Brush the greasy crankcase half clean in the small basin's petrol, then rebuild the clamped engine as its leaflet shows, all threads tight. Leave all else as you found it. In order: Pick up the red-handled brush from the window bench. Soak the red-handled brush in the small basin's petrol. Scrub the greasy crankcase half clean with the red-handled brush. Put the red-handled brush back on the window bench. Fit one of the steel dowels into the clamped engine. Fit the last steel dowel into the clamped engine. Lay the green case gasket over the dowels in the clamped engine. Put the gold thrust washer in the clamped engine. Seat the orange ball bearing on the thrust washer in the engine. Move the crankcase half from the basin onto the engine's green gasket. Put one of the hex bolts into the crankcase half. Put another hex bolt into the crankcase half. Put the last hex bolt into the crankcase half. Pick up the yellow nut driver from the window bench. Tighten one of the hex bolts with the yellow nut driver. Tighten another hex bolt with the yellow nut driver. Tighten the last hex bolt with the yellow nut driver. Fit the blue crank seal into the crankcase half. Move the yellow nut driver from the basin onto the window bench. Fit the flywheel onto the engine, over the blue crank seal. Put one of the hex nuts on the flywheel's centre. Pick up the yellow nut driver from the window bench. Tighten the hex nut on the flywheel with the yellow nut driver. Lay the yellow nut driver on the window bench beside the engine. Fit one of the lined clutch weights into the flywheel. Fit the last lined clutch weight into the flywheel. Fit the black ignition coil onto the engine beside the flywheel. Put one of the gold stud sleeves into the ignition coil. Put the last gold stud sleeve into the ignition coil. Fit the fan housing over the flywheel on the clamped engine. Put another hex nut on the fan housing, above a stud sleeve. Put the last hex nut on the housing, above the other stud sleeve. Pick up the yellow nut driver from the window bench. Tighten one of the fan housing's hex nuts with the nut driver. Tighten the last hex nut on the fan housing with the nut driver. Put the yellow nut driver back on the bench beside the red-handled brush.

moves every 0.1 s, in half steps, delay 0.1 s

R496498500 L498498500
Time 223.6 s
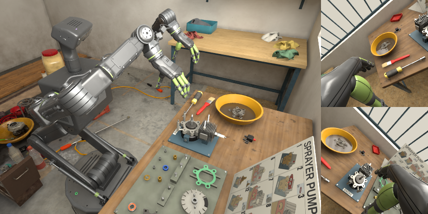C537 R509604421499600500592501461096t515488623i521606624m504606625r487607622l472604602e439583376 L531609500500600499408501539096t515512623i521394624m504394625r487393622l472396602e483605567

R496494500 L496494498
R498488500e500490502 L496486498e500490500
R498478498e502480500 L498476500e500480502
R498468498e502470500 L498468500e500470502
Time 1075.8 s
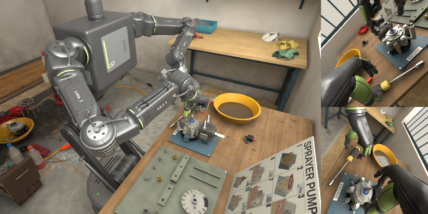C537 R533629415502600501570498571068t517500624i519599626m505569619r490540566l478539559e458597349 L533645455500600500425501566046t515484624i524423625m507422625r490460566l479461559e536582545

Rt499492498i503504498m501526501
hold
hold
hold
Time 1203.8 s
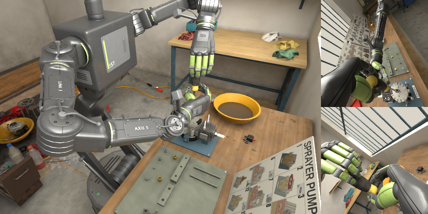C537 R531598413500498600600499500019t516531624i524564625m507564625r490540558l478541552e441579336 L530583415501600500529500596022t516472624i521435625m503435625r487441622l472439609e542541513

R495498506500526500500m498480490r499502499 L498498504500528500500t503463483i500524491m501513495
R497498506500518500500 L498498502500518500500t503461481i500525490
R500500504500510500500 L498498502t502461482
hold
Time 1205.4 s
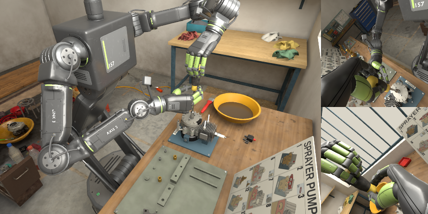C537 R530598413556499583583500444017t516533623i523565626m511566626r490543556l478541551e418625356 L531583415500600500577500564019t523471624i519436625m503439625r487441622l472439609e544549501

Rt503533484m494476488
Lt489461481
R507500509500494500500 L496500502500496500500
R509502509500480500500i498477490m505482490 L494500501498484500500
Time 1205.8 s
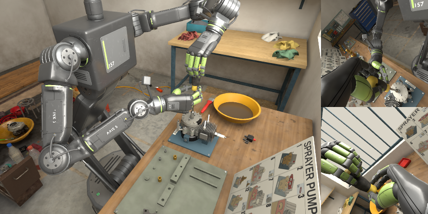C537 R530598413556498583583500444013t516534622i523565626m500559624r490543556l478541551e418626357 L531583415501600500577500564019t521471624i522437625m503438625r487441622l472439609e544550501

R511498509500472498500t501533484i497475489m505489494 L494500501498474500500t490462481i498520492m502511495e500490522
R509496511502468498500 L496500502500470500500
R507492509502474498500 L496500500500478500500
R505492509t496533484i498475490
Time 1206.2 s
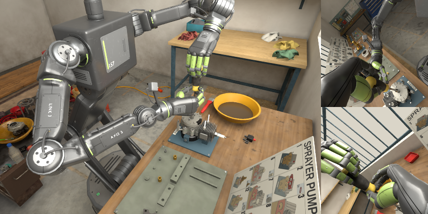C537 R531599412539499592592500461013t520534623i522566625m503558623r490543556l478541551e422610344 L531583415501600500562500578019t515471624i522439625m502436625r487441622l472439609e544548506

L494500501500498500500t495462482i498517493m503514494
Rt495534483m502490495
L496500502
Rt496519493i498488496m501495498
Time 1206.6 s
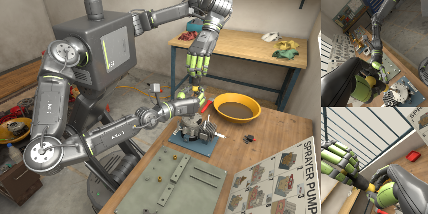C537 R531599412537499593593501463013t520533623i524565625m504557623r490543556l478541551e424605341 L531583415501600500560500580019t514471624i523440624m504435625r487441622l472439609e544547507

Rt499500500i499500500m499500500
Rt500498500i499502500m499502500
Rt500497499i500504500m499505500 Lt497463482
Rt498489500i500510500m500514502r500499502l500499501
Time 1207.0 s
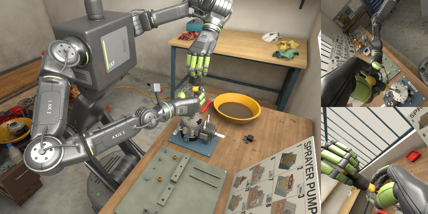C537 R531599412536499593593501464017t521530623i524567625m503557622r490543556l478541551e424604341 L531583415501600500560500580019t514471624i523440625m504434625r487441622l472439609e544547507

Rt496485501i500514500m501520503r500500504l501497503
Rt496489501i500508500m502519502r500499504l501498505
Rt497496500i500500501m503508501r500497504 L500500502500502500500t498464483m501517493
Rt498500500m502500500r500497504l500500502
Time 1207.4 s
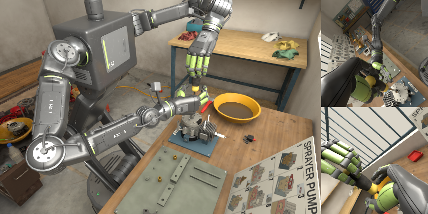C537 R531598413536498593593500464048t517516624i524579625m504579625r490542560l479539555e425605341 L530583415501600500560500580019t514470623i523439625m504434626r487441622l472439609e544547506

Rm501496500r500499505l500500502
R500498504500494498500 L498500504
R502498504500482498500l500500502
R506498499500474500500e548400467
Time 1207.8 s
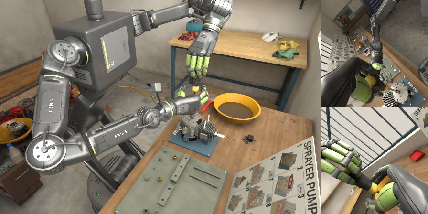C537 R531598414532497595595499468045t515517624i524576626m506576625r490540565l478539557e426603340 L530583415500600500560500580019t514470623i523439625m503434626r487441622l472439609e544547506

R507498493500470500500l501500502 L500500502500502500500
R504498496500466500500 Li497518492r500501500
R506496499498466500500
R506498501498466500500e563440511
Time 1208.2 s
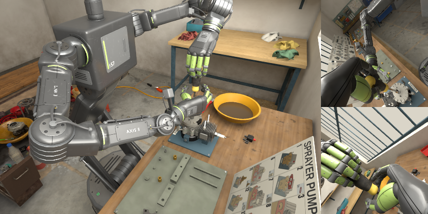C537 R532598413508497600600498492044t515517624i524576626m506576625r490540566l479539559e437583335 L530583415500600499560500580019t513470623i522439625m503434626r487441622l472439609e544547506

R506498503500464500500 Lt500464484i499519492m503518493r501505498
R506498503500464500500
R506498505498464500500
R504498504498468500500
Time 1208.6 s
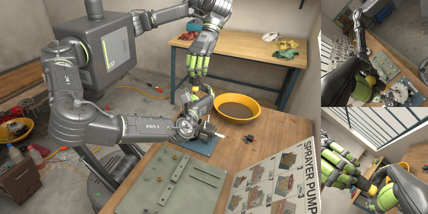C537 R532598413481498598598498519044t515517624i524576626m506576625r490540566l479539560e450573338 L530583415500600499560500580019t515470623i523439625m504434626r488442621l472439609e544547506

R502498504500480500500
hold
hold
hold
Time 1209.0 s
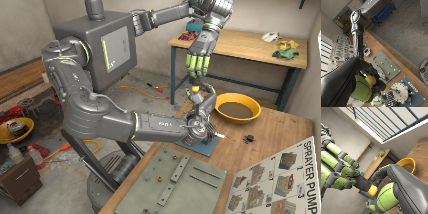C537 R532598414469499595595499531044t515517624i524576626m506576625r490540566l479539560e457572342 L531583415500600499560500580019t515470624i524439625m504434626r488442621l472439609e544547507

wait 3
R500498500
hold
Lt500464483m501518492r500503499
hold
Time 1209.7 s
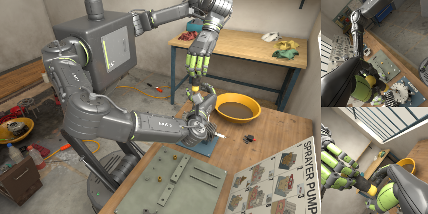C537 R532598413469498595595498531044t515517624i524576626m506576625r490540566l479539560e457572342 L530583415500600499560500580019t515470623i524439625m504434626r487443621l472439609e544547507

hold
R497498506
R497496508
hold
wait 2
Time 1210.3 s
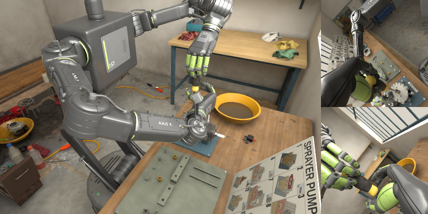C537 R532598414469498595595498531044t515517624i524576626m506576625r490540566l479539560e457572342 L530583415500600499560500580019t515470623i524439625m504434625r487443621l472439609e544547507

Rt500505500i500493499m500496500
hold
Ri500494499m500496500
Rt500503500i500496500m500496500
Rt500503500i500496500m500496500
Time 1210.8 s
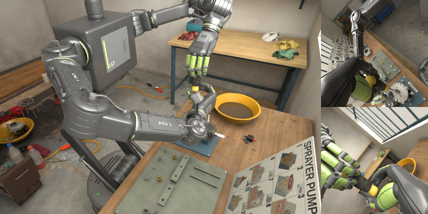C537 R532598414469498595595498531034t515521624i524569625m506571625r490540566l479539560e457572342 L530583415500600499560500580019t515470623i524439625m504434625r487443621l472439609e544547507

Rt500503500i500496500m500496500
Rt500504500i500496500m500496500
Rt500504500i500496500m500496500 Lt501464483i496520491r500502499
Rt500499500i500496500m500496500
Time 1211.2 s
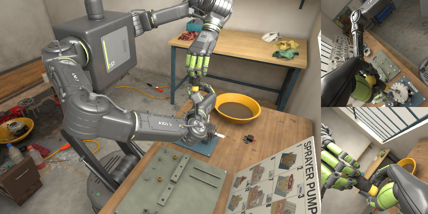C537 R532598414469498595595498531025t515525624i524564625m506566625r490540566l479539560e457572342 L530583415500600499560500580019t515470623i523439625m504434625r487443621l472439609e544547507

Ri499501500m500496500
Rt500502500i499499500m501500500
Rt501513497i499494498m500496498r500500499l500500499
Rt501522494i499489497m500491496r500500497l500500497
Rt502524493i498487496m499489496
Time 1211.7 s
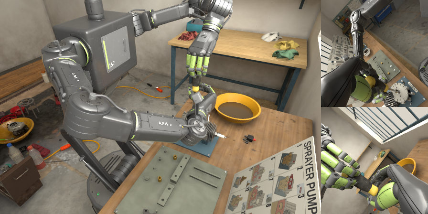C537 R532598414469498595595498531022t516527624i524563625m506564625r490540565l479539559e457572342 L530583415500600499561500580019t514470623i521439625m504434625r487443621l472439609e544547506

Rt502524493i498487496m499489496r500500497l501501497
Rt502524492i498486495m499489495r500500497
Rr500500497l501501498
Rt502525491m500488495r500500497l500500498
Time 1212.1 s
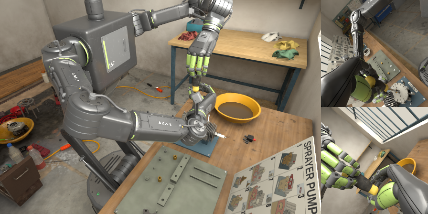C537 R532598414469498595595498531020t516528624i524563625m505563625r490540561l479540555e457572342 L530583415500600499560500580019t514470623i521439625m504434625r487443621l472439609e544547506

Rl500500498
Rt502526490i497486495r500501497l500500498 Lt501481494i500510497m501510497r500501500
Ri497485495l500501498 Lt500499500i500501500m500501500r500500501
Lt500502500i500498500m500498500r500498500l500498500
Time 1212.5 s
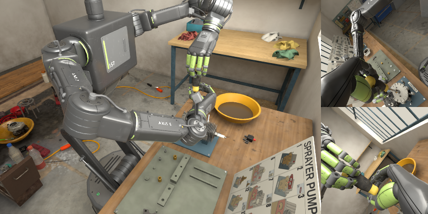C537 R532598414469498595595499531020t516528624i524563625m506563625r490541558l479540553e457572342 L530583415500600499560500580020t515471624i522438625m504433626r487443621l472439609e544547506

Rt502526491r500501499l500501499 Lt500504500i499496500m500496500r500496499l500495500
Lt500510500i499489500m500490499r500488500l499486500
Lt500513500i499484500m501487499r500481500l499483500
Rr499501499 Lt500509500i500489500m501493499l500488500
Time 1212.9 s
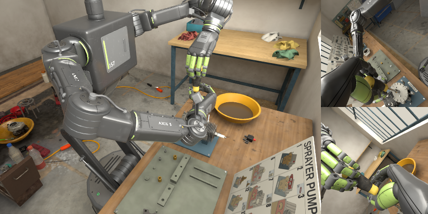C537 R532598414469498595595498531020t516528624i524563625m506563625r490542557l478541551e457572342 L530583415500600500561500579036t514478624i521430625m504425625r487434621l471429610e544547506

Lt500503500i500496500m500499500r501492500l501494500
Lm500503500
hold
L500498502500490500500
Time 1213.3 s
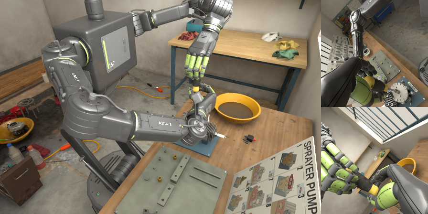C537 R532598414469498595595498531020t516528624i524563625m506563625r490542556l478541551e457572342 L530583415500600500561500579047t514484624i520423625m504422625r488422621l472420610e544547506

L500496500500474500500e494482516
L500496500500462500500
L498494502500460500500
L500496502498468500500
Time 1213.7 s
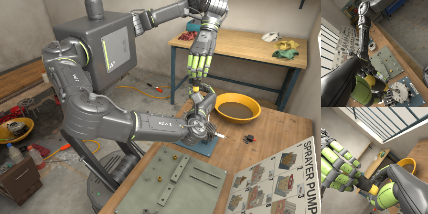C537 R532598414469498595595498531020t516528624i524563625m506563625r490542556l478541551e457572342 L531583415500600500546500589046t514484624i520423625m504423625r488422621l472420610e543544509

hold
hold
hold
R498498500 Lt501495500i501504500m500504500r500505500l500503500
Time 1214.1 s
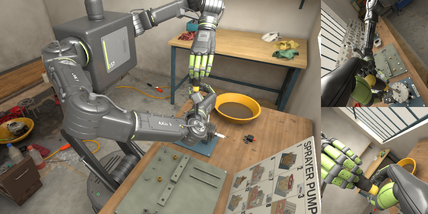C537 R532598414469498595595498531020t516528624i524563625m506563625r490542556l478541551e457572342 L531583415500600499533501594046t514484624i520423625m504423625r488422621l472420610e542542512

R498498500
Li500504500m500504500r500505500l500503500
Lt500497500i500504500m500504500r500505500l500503500
L498498502t500497500i500504500m500504500r500505500l500503500
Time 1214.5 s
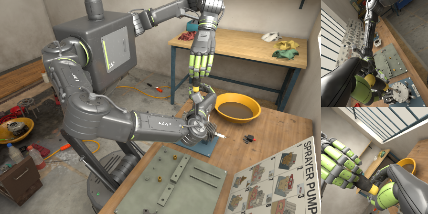C537 R532598414469498595595498531020t515528624i524563625m506563625r490542556l478541551e457572342 L531583415500600499533501594037t515479624i521427625m504427625r488428622l472423610e542542512

Lt500497500i500504500m500499500r500505500l500504500
Lt500497500i500504500m500499500r500505500l500504500
R498498500 Lt500497500i500504500r500505500l500504500
Lt500497500i500499500r500505500l501505500
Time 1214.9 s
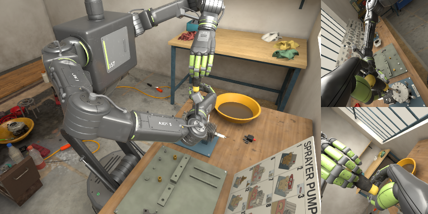C537 R532598414469498595595499531020t516528624i524563625m506563625r490542556l478541551e457572342 L531583415500600499533501594032t515476624i521431625m504427625r488434622l472428610e542542512

Lt500497500r500505500l501505500
Lt500497500r500505500l500505500
Lt500497500r500506500l500506500
Li500502500m500501500r500496500l500499500
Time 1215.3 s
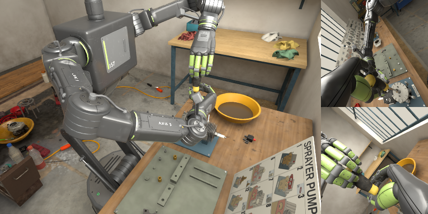C537 R532598414469498595595499531020t516528624i524563625m506563625r490542556l478541551e457572342 L531583415500600499533501594029t516472624i521430625m504427625r487439622l472434610e542542512

L498498502t500490497i500507498m500504499r500495499
Lt501481493i499512497m500507498r500496499
Lt502476491i499515496m500508498
R498498500500502500500t502530488i497482493m500485493 L498496502500502500500t502479492m500508498
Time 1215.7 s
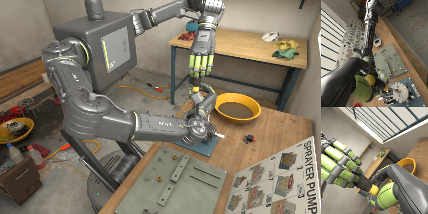C537 R532598414469498595595499531020t516528624i524563625m506563625r490542556l478541551e457572342 L531583414500600499533501594021t516467623i521433625m504429625r487435621l473433610e542542512

R494498499500516500500t503537483i497478491m499482491 L498496502500516500500t503472488i499518495m500510497
R492498499500534500500t503538482m499481491 L498496502500534500500t503471486i499519493m501511496
R490498499500548500500t504540481i496476490m499480490r500501499 L498496502500548498500t504469485i499522493m501513496r500502500l500502499e507522467
R490498499500554500500t503539482 L498498502500554498500t503467484i499523492m501514496
